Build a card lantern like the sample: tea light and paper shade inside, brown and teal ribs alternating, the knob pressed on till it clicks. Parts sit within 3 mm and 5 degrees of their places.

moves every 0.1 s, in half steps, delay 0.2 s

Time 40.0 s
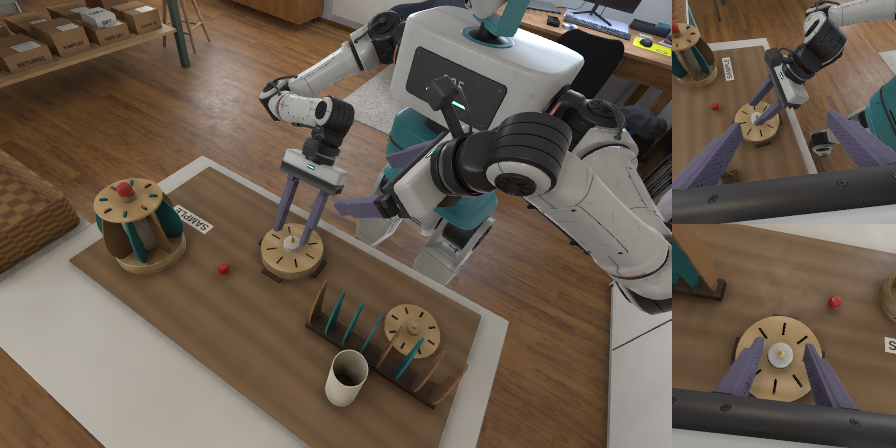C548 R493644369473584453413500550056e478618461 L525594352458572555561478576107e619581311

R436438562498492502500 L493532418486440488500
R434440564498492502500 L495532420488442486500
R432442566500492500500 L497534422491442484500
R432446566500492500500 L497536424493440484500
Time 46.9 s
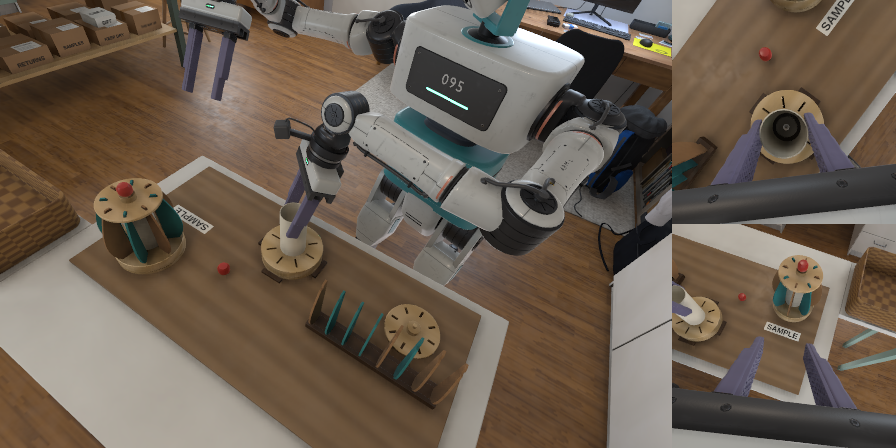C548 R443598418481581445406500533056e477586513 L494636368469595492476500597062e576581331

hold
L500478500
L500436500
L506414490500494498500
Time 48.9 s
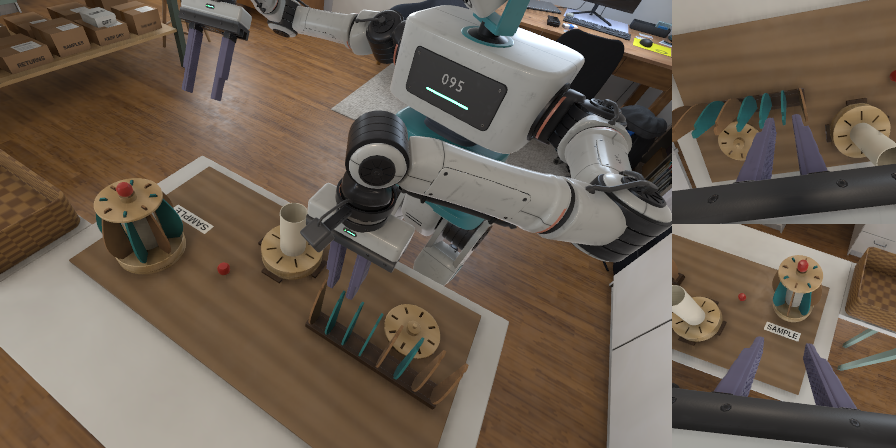C548 R443598418481581445406500533056e477586513 L519619322500600500415500552024e593566320

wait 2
L496510502500498500500
L494526502
L496548500
L498562500
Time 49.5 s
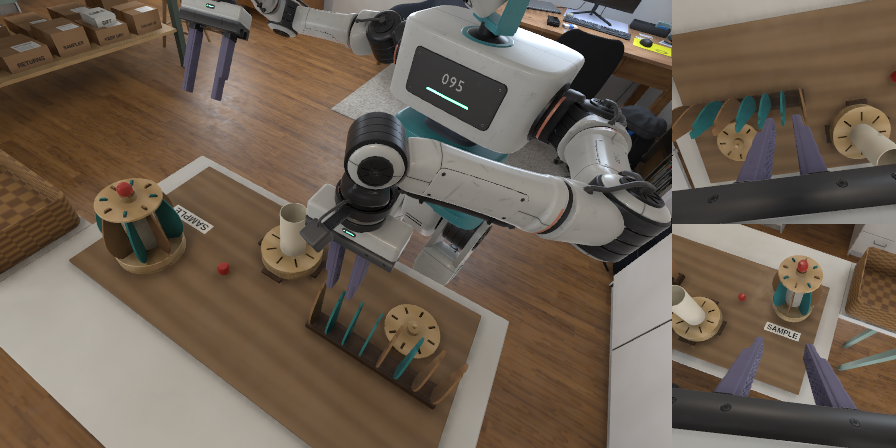C548 R443598419481581445406500533056e477586513 L519621322500600500414500552024e593567320

L500556500
L500540500
L500520500
hold
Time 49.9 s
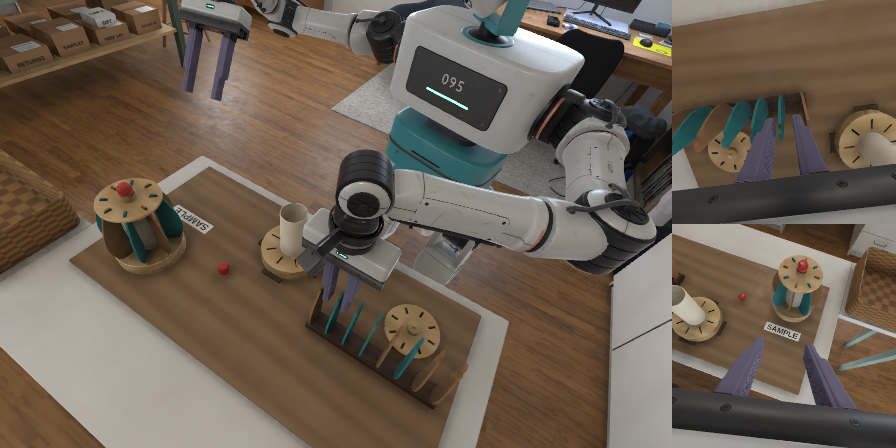C548 R443598418481581445405500533056e477586513 L518633322500600500414500551024e593572319

L500500500
hold
L500500500500500500476
hold
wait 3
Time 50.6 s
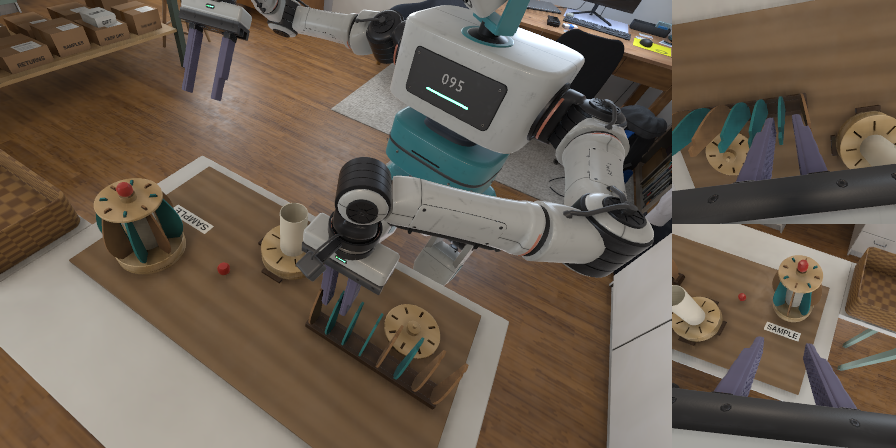C548 R443598418481581445405500533056e477586513 L518634322500600500414500551013e593573319

hold
L500496500
L500468500
L502438504500498500500
L505426522500484500500
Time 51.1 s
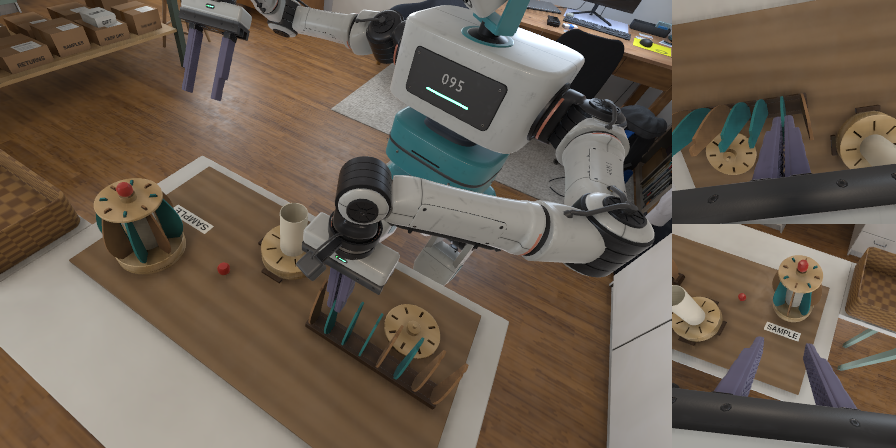C548 R443598418481581445406500533056e477586513 L518633322500600500414500551003e593573319

L509432544500466498500
L504444568500452498500
L491454588500442500500
L463470591500438500500
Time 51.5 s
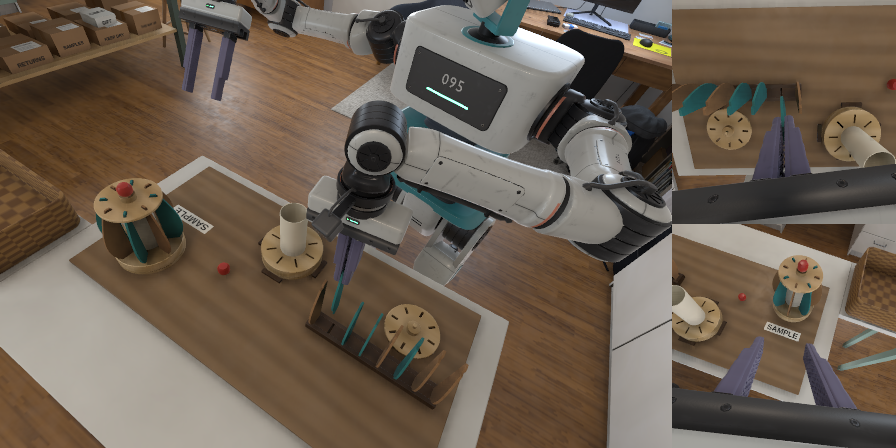C548 R443598418481581445405500533056e477586513 L520618329500600500406500535003e593566320

L439488582500438500500
L425510574500446500500
L426528562500458500500
R500500500 L440540544500478502500
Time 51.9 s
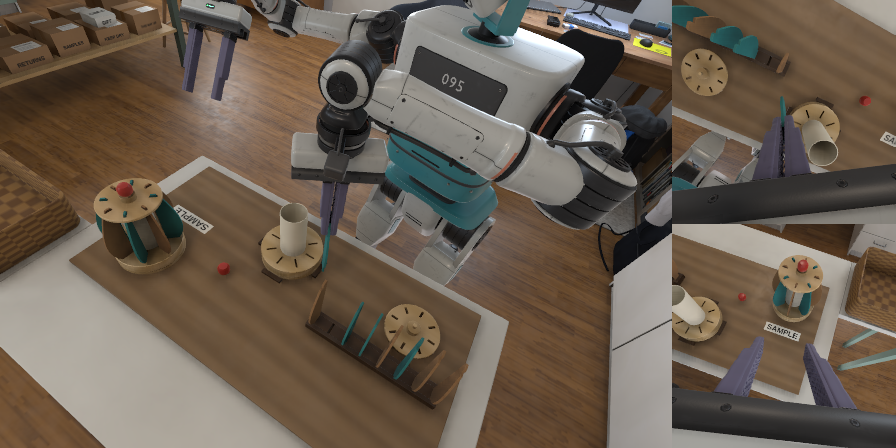C548 R443598419481581445406500533056e477586513 L510613348500600499400500490003e583561327

L459546529500492502500
L480542513
L494532504
L500522500
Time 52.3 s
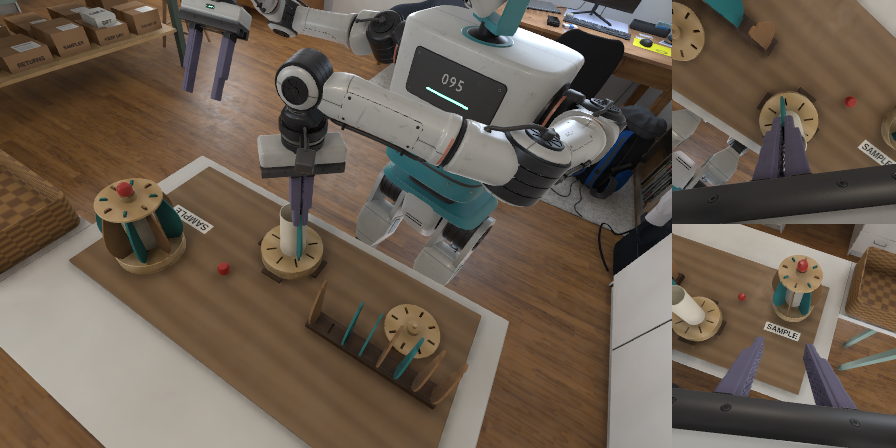C548 R443598418481581445406500533056e477586513 L499622357501600499403501475003e571564338

L502516498
L500512498
L500512500
L500510500
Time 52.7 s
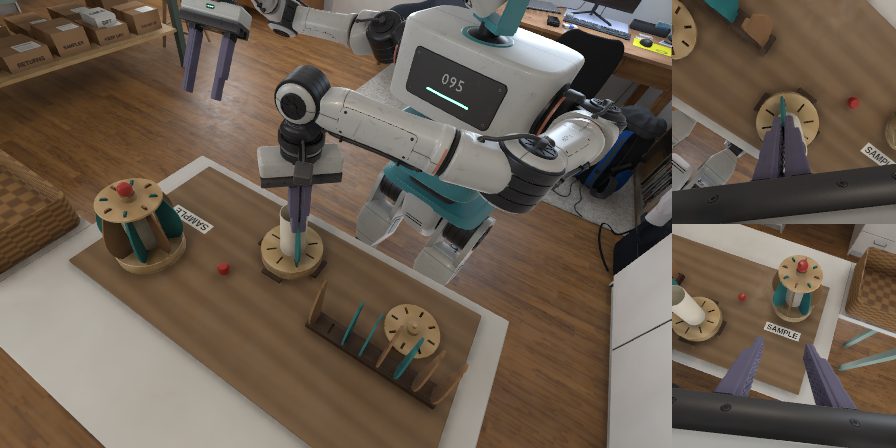C548 R443598418481581445405500533056e477586513 L499626357500600499403500475003e570567338

L500508498
L500504498
hold
hold
